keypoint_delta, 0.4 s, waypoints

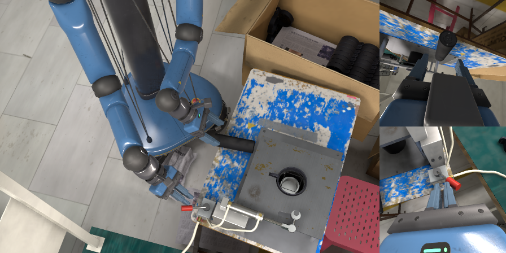R -127 1257 383, 61 71 -35, -50 0 -87, 12. L -24 1249 608, 66 73 -18, 21 5 98, 70. Camera 2092, -8 89 45, 100 9 0

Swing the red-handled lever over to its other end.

R493473508503501502498500495 L492507503505496499494507501
